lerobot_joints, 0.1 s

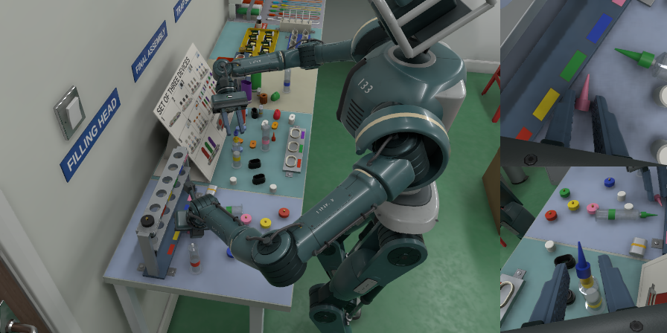R joints 51 40 -55 74 -63 88 -93, 456 -144 145, -34 76 -55, 90 43 3, 32. L joints 63 43 -93 87 67 -39 -20, 533 161 19, 35 -35 -87, -90 -37 -21, 19. Torso joints 452. Base. Camera 243 897 991, 11 -72 -69, -99 -16 0
{"right_j1.pos": 50.8, "right_j2.pos": 39.9, "right_j3.pos": -55.4, "right_j4.pos": 73.9, "right_j5.pos": -62.7, "right_j6.pos": 88.0, "right_j7.pos": -93.2, "right_grip.pos": 29, "left_j1.pos": 63.0, "left_j2.pos": 43.4, "left_j3.pos": -92.9, "left_j4.pos": 87.3, "left_j5.pos": 67.5, "left_j6.pos": -38.6, "left_j7.pos": -20.4, "left_grip.pos": 18, "t1.pos": 451.6, "forward.pos": 0.0, "left.pos": 0.0, "turn_left.pos": 0.0}

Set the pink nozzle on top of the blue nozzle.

{"right_j1.pos": 50.8, "right_j2.pos": 39.9, "right_j3.pos": -55.4, "right_j4.pos": 73.9, "right_j5.pos": -62.7, "right_j6.pos": 88.0, "right_j7.pos": -93.2, "right_grip.pos": 29, "left_j1.pos": 63.0, "left_j2.pos": 43.4, "left_j3.pos": -92.8, "left_j4.pos": 87.4, "left_j5.pos": 67.5, "left_j6.pos": -38.6, "left_j7.pos": -20.5, "left_grip.pos": 9, "t1.pos": 451.6, "forward.pos": 0.1, "left.pos": 0.0, "turn_left.pos": 0.0}
